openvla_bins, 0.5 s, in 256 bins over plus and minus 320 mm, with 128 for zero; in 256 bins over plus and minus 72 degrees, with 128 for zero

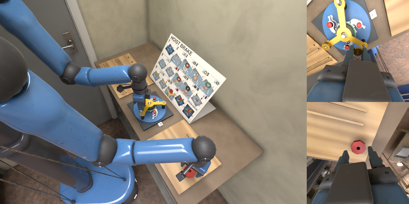R 156 277 695, 1 59 80, 80 47 -36, 60. L -57 17 838, 2 59 81, -16 80 -58, 27. Base. Camera 790, -1 -60 -80

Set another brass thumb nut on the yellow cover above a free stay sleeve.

128 128 128 128 128 128 164 128 136 125 129 127 127 46 128 128 128
